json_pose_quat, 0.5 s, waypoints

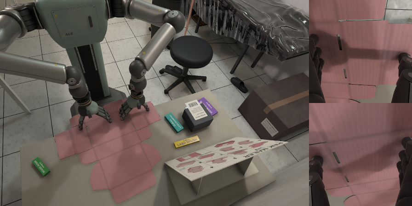R 518 -61 24, 19 8 -98, 0 100 8, 126, tips 0 -76 145, 23 74 147, 0 74 147, -23 74 147. L 527 153 23, 0 -8 -100, 5 100 -8, 126, tips 0 76 145, 23 -74 147, 0 -74 147, -23 -74 147. Base. Camera 1057 -25 898, -51 28 -81, 39 92 7
{"right": {"position": [0.518, -0.061, 0.024], "rotation": [0.097, 0.003, 0.994, 0.040], "gripper": 0.126, "thumb": [0.000, -0.076, 0.145], "index": [0.023, 0.074, 0.147], "middle": [0.000, 0.074, 0.147], "ring": [-0.023, 0.074, 0.147]}, "left": {"position": [0.527, 0.153, 0.023], "rotation": [0.001, 0.024, 0.999, -0.041], "gripper": 0.126, "thumb": [0.000, 0.076, 0.145], "index": [0.023, -0.074, 0.147], "middle": [0.000, -0.074, 0.147], "ring": [-0.023, -0.074, 0.147]}, "base": [0.000, 0.000, 0.000]}

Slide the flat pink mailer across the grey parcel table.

{"right": {"position": [0.502, -0.057, 0.018], "rotation": [0.094, 0.035, 0.994, 0.051], "gripper": 0.117, "thumb": [0.000, -0.069, 0.148]}, "left": {"position": [0.524, 0.154, 0.017], "rotation": [-0.004, 0.043, 0.997, -0.060], "gripper": 0.118, "thumb": [0.000, 0.069, 0.148]}, "base": [0.000, 0.000, -0.001]}
